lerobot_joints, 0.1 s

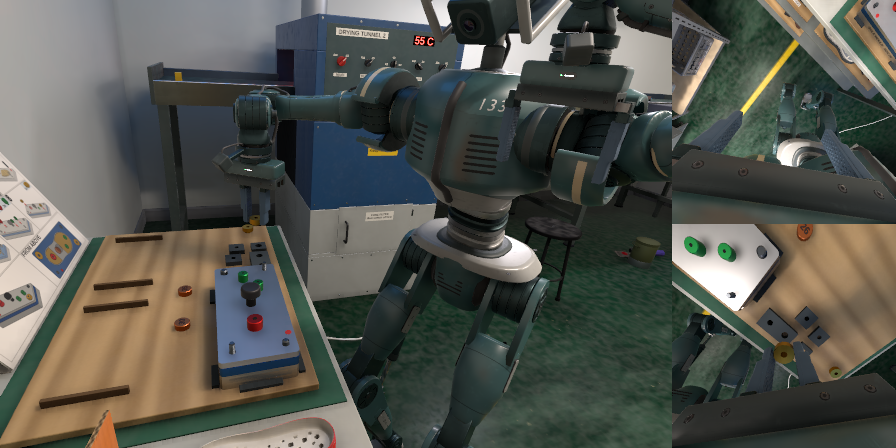R joints 74 71 -72 126 -93 95 -154, 356 -283 127, -1 0 -100, 47 -88 0, 27. L joints 122 56 -69 136 -42 106 -89, 215 192 333, 0 0 -100, 0 -100 0, 110. Torso joints 385. Base. Camera 772 347 444, -66 -63 -40, -71 70 6
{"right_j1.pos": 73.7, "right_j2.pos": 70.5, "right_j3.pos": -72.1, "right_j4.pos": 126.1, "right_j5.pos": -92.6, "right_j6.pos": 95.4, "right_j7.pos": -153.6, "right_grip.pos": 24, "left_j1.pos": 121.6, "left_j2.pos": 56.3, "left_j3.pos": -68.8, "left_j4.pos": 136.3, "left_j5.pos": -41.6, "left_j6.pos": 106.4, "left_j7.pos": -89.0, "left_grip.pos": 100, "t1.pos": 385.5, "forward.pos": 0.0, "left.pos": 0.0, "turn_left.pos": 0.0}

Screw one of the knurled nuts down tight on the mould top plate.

{"right_j1.pos": 74.8, "right_j2.pos": 59.9, "right_j3.pos": -73.2, "right_j4.pos": 122.2, "right_j5.pos": -94.3, "right_j6.pos": 97.3, "right_j7.pos": -152.9, "right_grip.pos": 0, "left_j1.pos": 121.5, "left_j2.pos": 56.4, "left_j3.pos": -68.9, "left_j4.pos": 136.5, "left_j5.pos": -41.8, "left_j6.pos": 106.2, "left_j7.pos": -89.1, "left_grip.pos": 100, "t1.pos": 387.1, "forward.pos": 0.0, "left.pos": 0.0, "turn_left.pos": 0.0}
